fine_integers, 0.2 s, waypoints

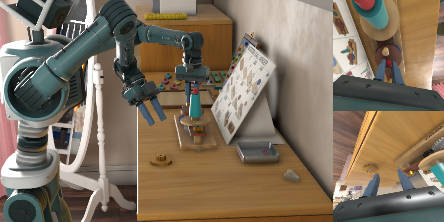R 393 -59 1130, 46 -39 -80, 65 76 0, 50. L 528 138 1137, 0 1 -100, -90 43 1, 17. Base. Camera 333 -1755 1660, 5 96 -28, 100 -6 -1
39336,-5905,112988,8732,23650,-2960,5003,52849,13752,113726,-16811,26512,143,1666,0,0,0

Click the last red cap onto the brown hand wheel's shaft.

38523,-7419,111008,9400,22864,-3491,5003,52849,13682,113045,-16803,26525,108,0,-14,22,0
